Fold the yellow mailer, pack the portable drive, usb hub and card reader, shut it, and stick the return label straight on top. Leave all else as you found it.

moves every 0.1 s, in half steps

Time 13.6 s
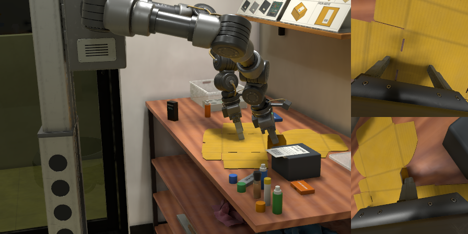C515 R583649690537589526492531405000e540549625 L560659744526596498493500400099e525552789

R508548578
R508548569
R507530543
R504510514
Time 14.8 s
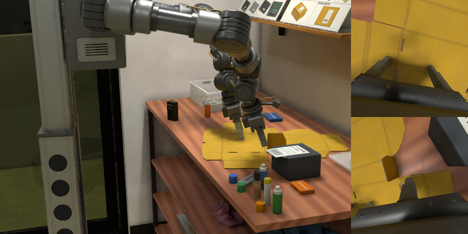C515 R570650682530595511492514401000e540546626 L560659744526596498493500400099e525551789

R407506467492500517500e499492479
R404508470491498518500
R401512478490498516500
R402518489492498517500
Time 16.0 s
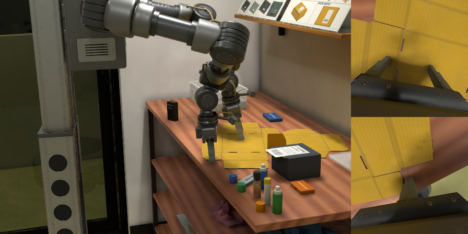C515 R527660675507600499492500400000e539555628 L560659744526596498493500400099e525551789

R506502513
R505502515
R504500514
hold
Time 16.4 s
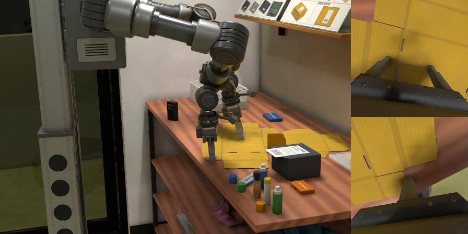C515 R527660677507600499492499400000e539555630 L560659744526596498493500400099e525551789

hold
R503488505
R503476505
R504464509
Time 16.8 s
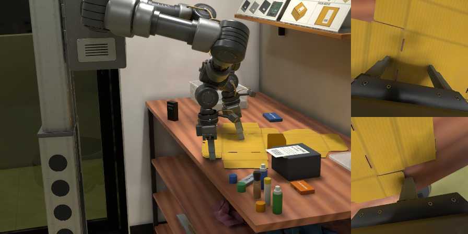C515 R527658677507600499492499400000e539553630 L560659744526596498493500400099e525551789

R503466512
R504494503
R502524490
R501536488
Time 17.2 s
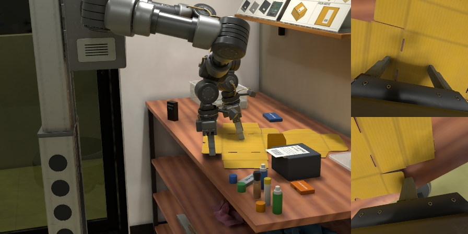C515 R527656677507600499492500400000e539552630 L560659744526596498493500400099e525552789

R503530492
R503518501
R503504505
R503490507507498501500
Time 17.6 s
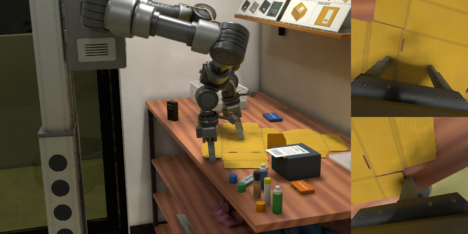C515 R527659677507600499492500400000e539555629 L560659744526596498493500400099e525551789

R503478507515498499500
R504470509521500499500
R504468514523500498500e495482443
R504470518525500497500e491486444
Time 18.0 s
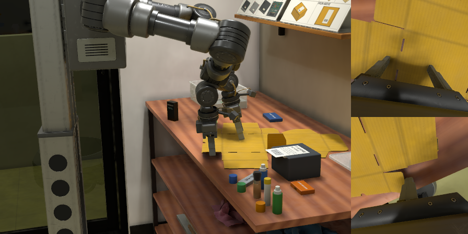C515 R527654678508599512493513401000e538552620 L560659744526596498493500400099e525552789

R505472524526500499500
R506478531524500500500
R507484539520500500500
R508496549511500499500
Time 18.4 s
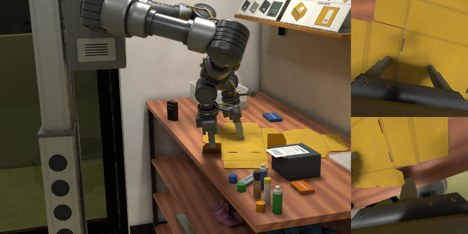C515 R528649684509595528493529405000e536552611 L560659744526596498493500400099e525552789

R508508563
R507522576
R509532580
R510542577
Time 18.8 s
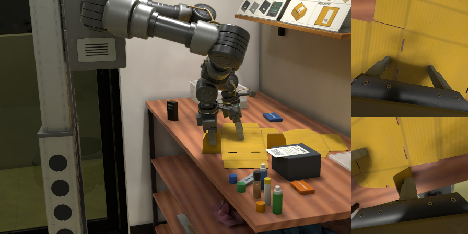C515 R529652698509595530493531405000e538556624 L560659744526596498493500400099e525551789

R508542567e498532570
R506528541e498518543
R503510512
R501486479497502499500
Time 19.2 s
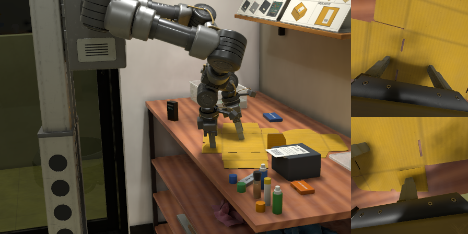C515 R529657707509595530493530405000e537561634 L560659744526596498493500400099e525552789

R500470453492500502500
R497466424483500501500
R502472411475500503510
R536488427475500499508e511456499
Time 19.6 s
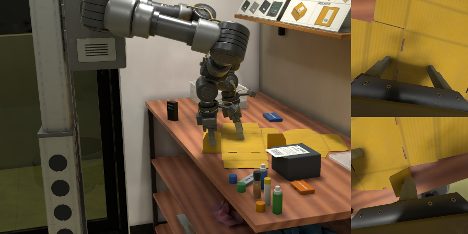C515 R529651694509598520493520402000e539553628 L560659744526596498493500400099e525552789

R575500458477502493525
R591508481481502493500
R584510495485500496536
R572508501489500501500
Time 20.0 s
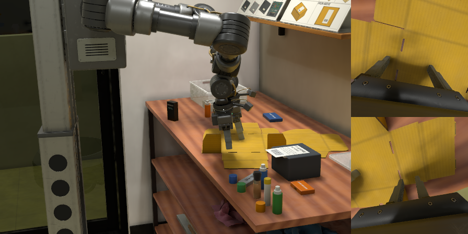C515 R545652689513599506492508401037e540548633 L560659744526596498493500400099e525551789

R555508509494500505526
R546508513496500506500
R544510513495500504524
R542510513495500504500
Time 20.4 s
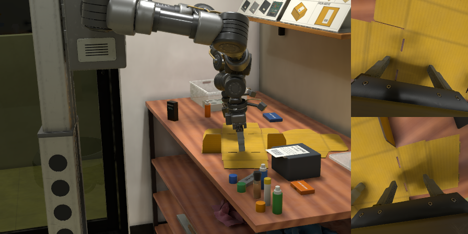C515 R554653691509600503492503400077e541549640 L560659744526596498493500400099e525551789

R542510513496500506522
R542512513496500506500
R538516511497500504504
R526522508
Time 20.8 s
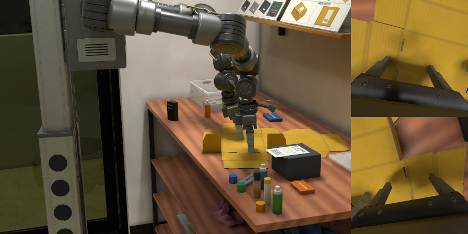C515 R562655694506600500492500400100e540550648 L560659744526596498493500400099e525551789

R512524503498500501500
R504522500
R502518499
R502522499
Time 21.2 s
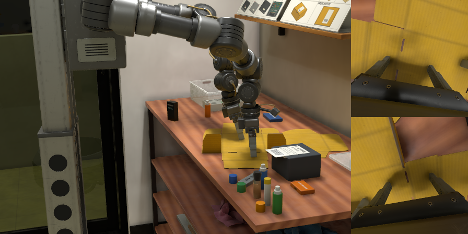C515 R564659694505600499492499400100e539553651 L560659744526596498493500400099e525551789

R502526499
R502528499
hold
hold
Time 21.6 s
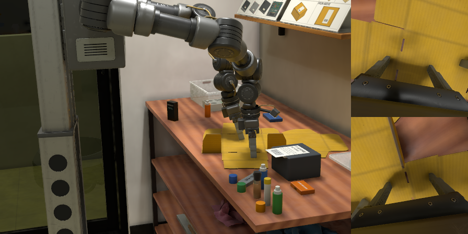C515 R564659694506600500492500400099e538554651 L560659744527596498493500400099e525552789

L504498509501500502460
L514480524500500500460
L538464546500500496460
L557464559500500496460
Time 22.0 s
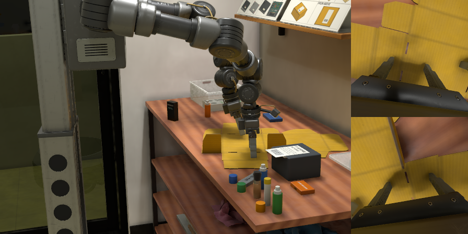C515 R564659694505600500492500400099e538554651 L562655748528596498493500400072e525548793

L574482567500500496460
L584500569498500496460
L585510568497500495460
L583512567499500494460e491524513
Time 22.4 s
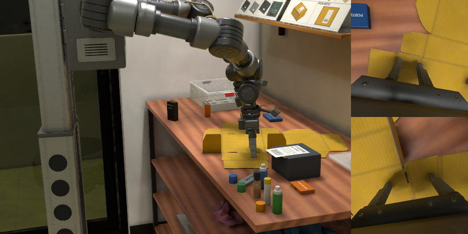C515 R564659694505600500492500400099e538554651 L577653762531595497493500400032e523547799

L572520559500500496468
L555528542500500496500
L534528519
L513526505
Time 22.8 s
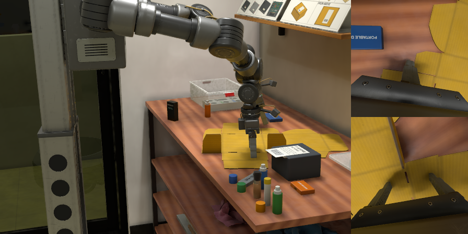C515 R564659694505600500492500400099e538554651 L588657771534594497492500400000e522553797

L506518499
hold
hold
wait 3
L506506499
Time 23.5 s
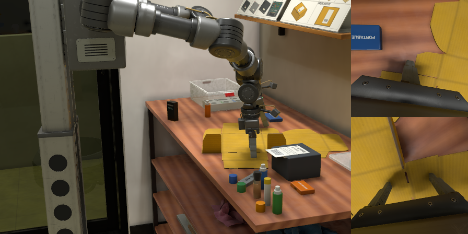C515 R564659694505600500492500400099e538554651 L588658771535594497492500400000e522554797

L509508500
hold
hold
hold
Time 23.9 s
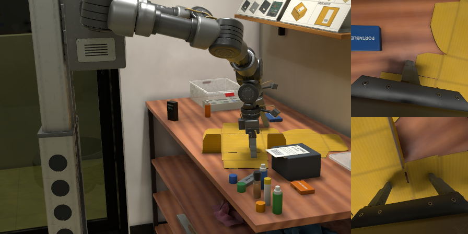C515 R564659694505600500492500400099e538554651 L589659771535594497493500400000e522555796

L505506496
L504508494
L503508488
L502506486
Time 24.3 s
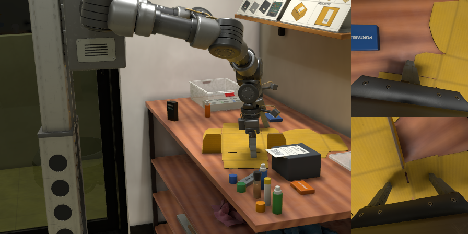C515 R564659694505600500492500400099e538554651 L589659769535594498493500400000e523555795

L503504488
L503500492
L503492492
L503480492
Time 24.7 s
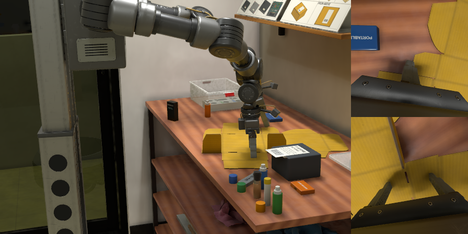C515 R564659694505600500492500400099e538554650 L589658769535594498493501400000e523555795

L503470488
L502470486
L503498496
L503528507
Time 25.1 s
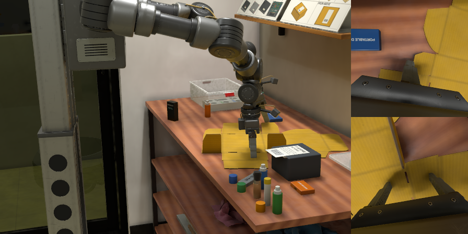C515 R564659694505600500492500400099e538554651 L588654769535594498493501400000e523551797

L505542511
L504534505
L504520498
L504506494498500501500
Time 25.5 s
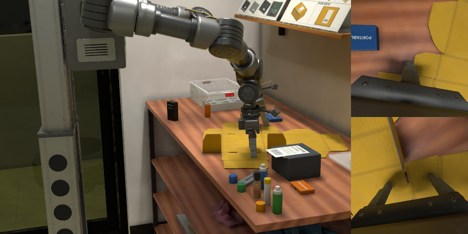C515 R564659694505600500492500400099e538554651 L589659769535594498493500400000e523555795

L503494492492500502500
L503482492484500503500
L503474488479500503500
L501470484475500503500
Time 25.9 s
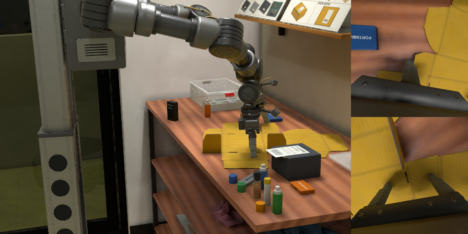C515 R564659694505600500492500400099e538554651 L589654768534593488493490401000e522553800

L501472479475500503500
L501476475475500503500
L500482467477502502500
L500488458479502503500
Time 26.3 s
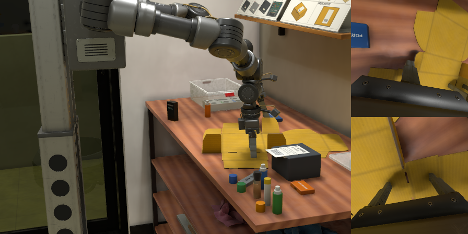C515 R564659694505600500492500400099e538554651 L588648763533590472493473404000e520551806

L499500447487500502500
L501508437
L499524428498500501500
L499534423
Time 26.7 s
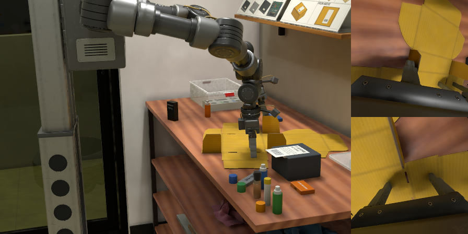C515 R564659694505600500492500400099e538554651 L587649750533589468493469405000e521553802

L497552419
L501548431e509530440
L503530459
L504512489
